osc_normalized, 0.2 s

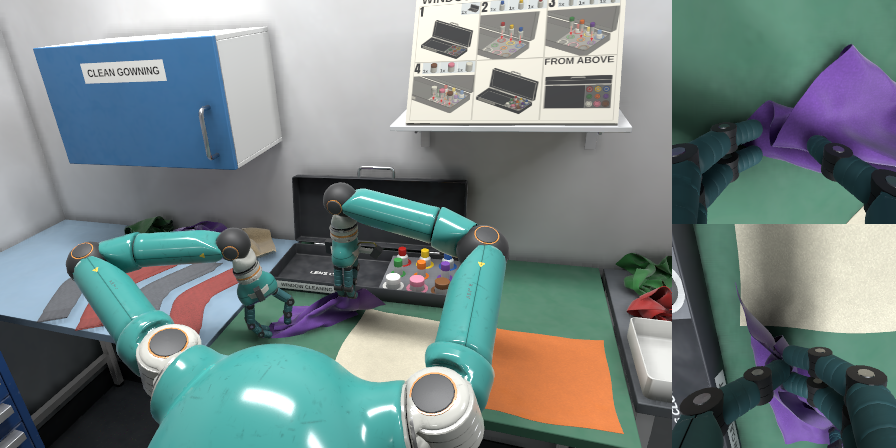R 481 27 91, 9 1 -100, -100 1 -9, 0, tips 0 -4 142, 12 7 145, -12 6 144. L 405 191 23, 17 -21 -96, 62 -74 27, 35, tips 0 27 145, 12 -25 146, -12 -25 147. Base. Camera -415 -303 698, 85 33 -42, 33 -94 -8

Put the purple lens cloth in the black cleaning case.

[-0.024, 0.014, 0.002, 0.000, 0.000, 0.000, 1.00, 0.000, 0.000, 0.000, 0.000, 0.000, 0.000, 0.000, 0.000, 0.000, -0.067, 0.011, 0.001, 0.000, -0.004, 0.049, 0.40, 0.000, 0.000, 0.000, 0.000, 0.000, 0.000, 0.000, 0.000, 0.000, 0.000, 0.000, 0.000]
